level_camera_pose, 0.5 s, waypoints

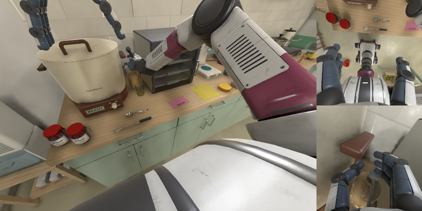R -188 267 677, -58 19 79, 70 -38 60, 22, tips 0 -20 145, 23 19 147, 0 19 146, -23 18 146. L -162 50 277, 0 100 0, 91 0 42, 126, tips 0 76 145, 23 -74 147, 0 -74 147, -23 -74 147. Camera 468, 0 69 72, 100 0 0
R453567419442519579570462560022t500500500i500500500m500500500r500500500 L459513319500600500591500542126t500500500i500500500m500500500r500500500

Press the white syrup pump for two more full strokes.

R453572420442520579570463561022i500501500m500500501r500503501 L459513320500600500591500542126
